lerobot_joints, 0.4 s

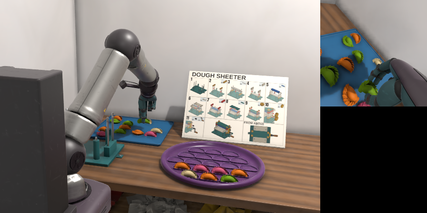R joints 22 42 21 76 5 30 -32, 700 -42 69, 0 0 -100, 96 29 0, 27, tips 15 24 125, 24 66 126, 6 66 125, -10 41 61, -22 40 55. Torso joints 571. Base. Camera -701 -413 547, 94 20 -28, 22 -98 3
{"j1.pos": 22.3, "j2.pos": 41.9, "j3.pos": 20.5, "j4.pos": 76.0, "j5.pos": 5.3, "j6.pos": 30.2, "j7.pos": -31.5, "grip.pos": 28, "thumb_x.pos": 15.0, "thumb_y.pos": 24.4, "thumb_z.pos": 124.6, "index_x.pos": 24.4, "index_y.pos": 66.4, "index_z.pos": 125.7, "middle_x.pos": 5.9, "middle_y.pos": 65.5, "middle_z.pos": 125.2, "ring_x.pos": -9.9, "ring_y.pos": 40.9, "ring_z.pos": 61.2, "little_x.pos": -21.8, "little_y.pos": 40.3, "little_z.pos": 55.2, "t1.pos": 570.6, "forward.pos": 0.0, "left.pos": 0.0, "turn_left.pos": 0.0}

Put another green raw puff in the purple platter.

{"j1.pos": 38.4, "j2.pos": 30.2, "j3.pos": 25.5, "j4.pos": 93.8, "j5.pos": 11.5, "j6.pos": 26.3, "j7.pos": -38.6, "grip.pos": 12, "thumb_x.pos": 15.6, "thumb_y.pos": 28.6, "thumb_z.pos": 123.8, "index_x.pos": 23.0, "index_y.pos": 63.8, "index_z.pos": 125.2, "middle_x.pos": 5.9, "middle_y.pos": 64.2, "middle_z.pos": 125.2, "ring_x.pos": -10.1, "ring_y.pos": 40.4, "ring_z.pos": 61.1, "little_x.pos": -21.5, "little_y.pos": 40.3, "little_z.pos": 55.1, "t1.pos": 570.6, "forward.pos": -0.1, "left.pos": -0.2, "turn_left.pos": 0.0}
